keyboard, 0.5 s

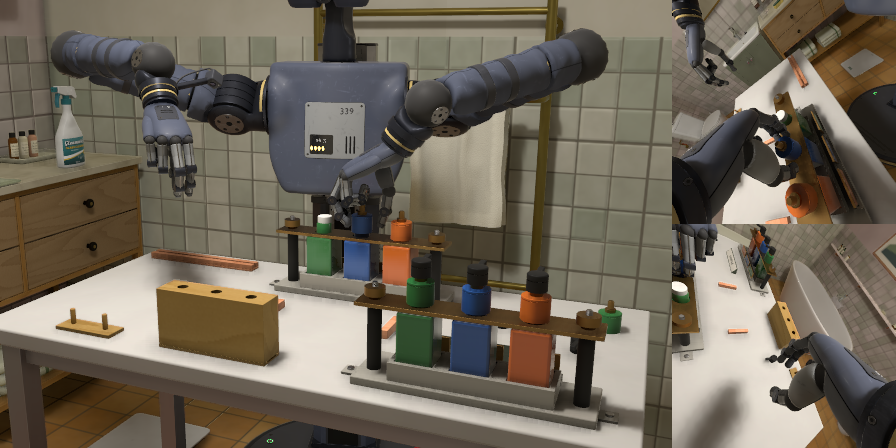R -258 234 1230, 0 100 0, 39 0 -92, 39, tips 15 20 124, 24 73 125, 6 74 126, -10 41 66, -22 39 60. L 49 290 1228, 0 100 0, 96 0 -27, 40, tips 15 -20 124, 24 -74 125, 6 -74 125, -10 -40 66, -21 -40 58. Base. Camera 1277, 0 24 97, 100 0 0

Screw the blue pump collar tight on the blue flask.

L> q36 x1 little 0 1 2
